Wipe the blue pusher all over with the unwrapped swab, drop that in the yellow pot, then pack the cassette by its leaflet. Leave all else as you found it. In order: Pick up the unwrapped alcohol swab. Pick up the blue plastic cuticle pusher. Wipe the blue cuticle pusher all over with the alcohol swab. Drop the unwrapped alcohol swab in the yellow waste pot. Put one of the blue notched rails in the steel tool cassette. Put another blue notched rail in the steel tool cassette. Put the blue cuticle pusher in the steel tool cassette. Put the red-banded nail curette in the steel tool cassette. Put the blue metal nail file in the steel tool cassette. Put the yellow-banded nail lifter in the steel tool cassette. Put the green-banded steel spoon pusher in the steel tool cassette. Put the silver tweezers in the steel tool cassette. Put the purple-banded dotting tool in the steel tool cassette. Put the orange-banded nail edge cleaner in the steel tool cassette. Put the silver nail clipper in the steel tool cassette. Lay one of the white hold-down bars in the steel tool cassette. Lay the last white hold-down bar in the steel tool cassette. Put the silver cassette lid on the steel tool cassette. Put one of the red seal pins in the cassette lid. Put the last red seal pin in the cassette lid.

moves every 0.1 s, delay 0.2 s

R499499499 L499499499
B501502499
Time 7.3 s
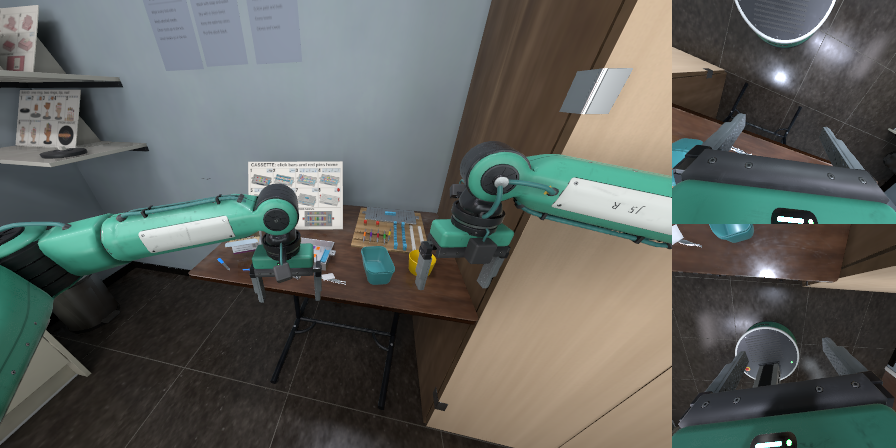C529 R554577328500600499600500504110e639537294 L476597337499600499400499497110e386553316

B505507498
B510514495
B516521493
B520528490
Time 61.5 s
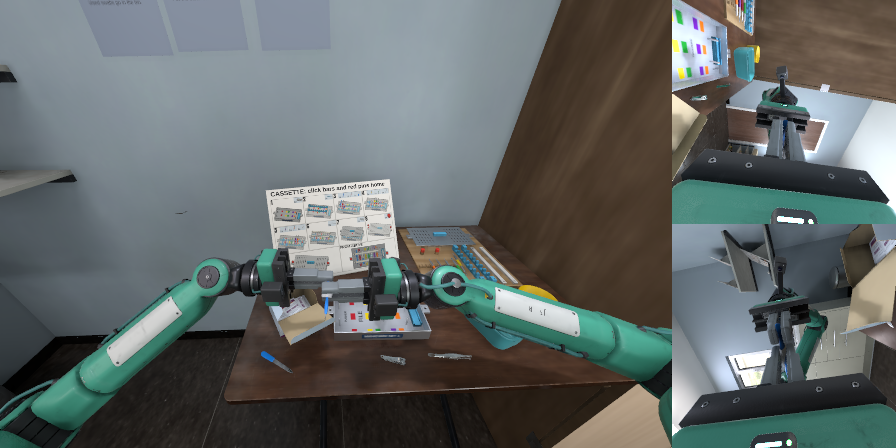C529 R494575323400500496500600500008e636591297 L500575330600499496499400500005e376618287

L500500499
hold
hold
R498499496500505500500
R498499493500509500500
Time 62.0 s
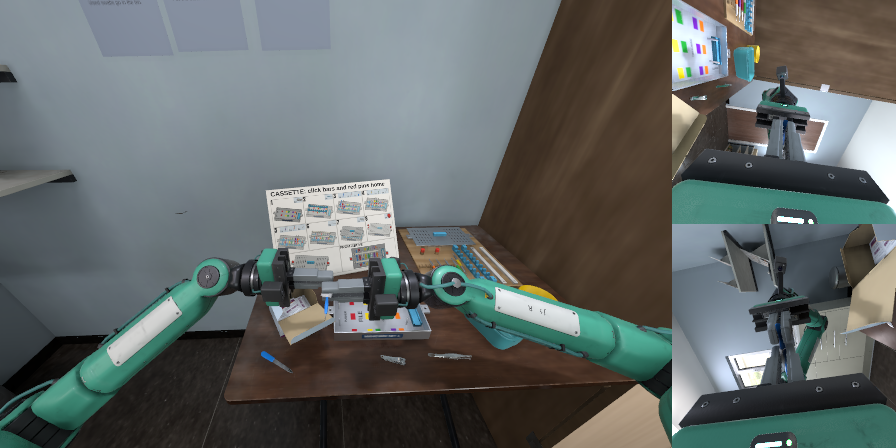C529 R494575323400500496500600500008e636591297 L500575330600499496499400500005e376618287

R499498489500506501500
R499498487
R499499486
R499499486500500500508
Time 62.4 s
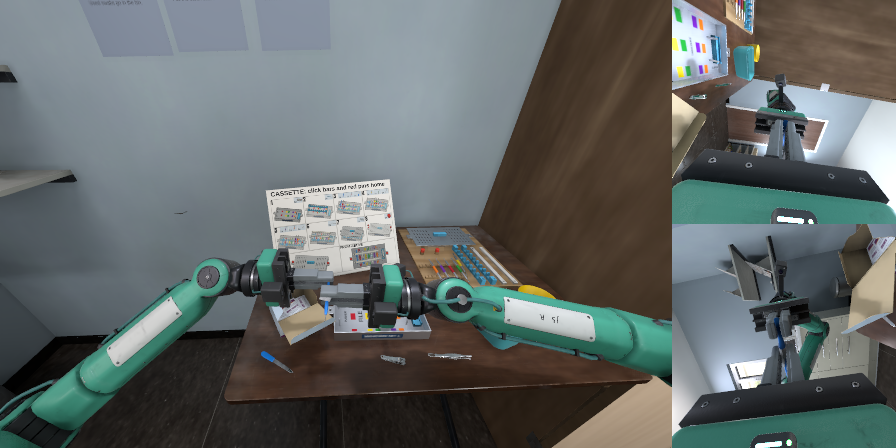C529 R494575321400500505500600500008e638584297 L500575330600499495499400500005e376618287

R499499487
R499498489
R499498492
hold
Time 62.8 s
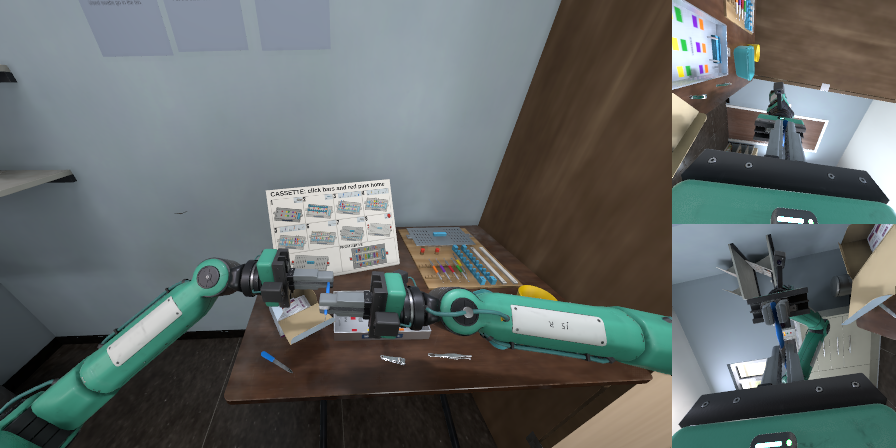C529 R493575317400499505499600500007e639581297 L500575330600499495499400500005e376618287

hold
L500500500501500501500
R499499499
hold
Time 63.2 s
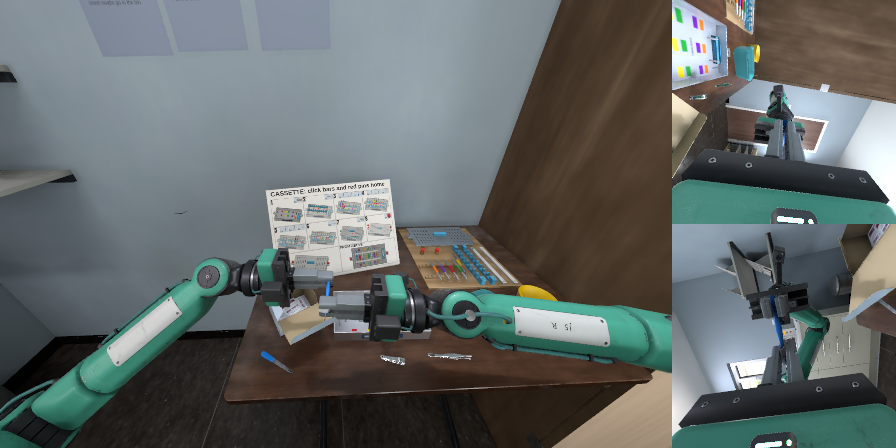C529 R493575315400500505500600499008e640580297 L500575330600499495499400500005e376618287

hold
R499499497501500499500
R499499494
R499499492
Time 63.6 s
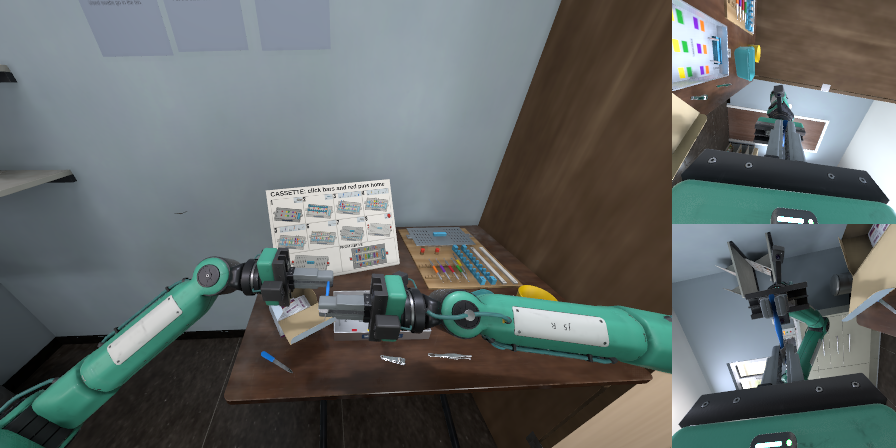C529 R493575315400500505500600500007e639580297 L500575330600500495500400500005e376618287

R499499491500499500500
R499499490
R499499490
R499498491500500500508
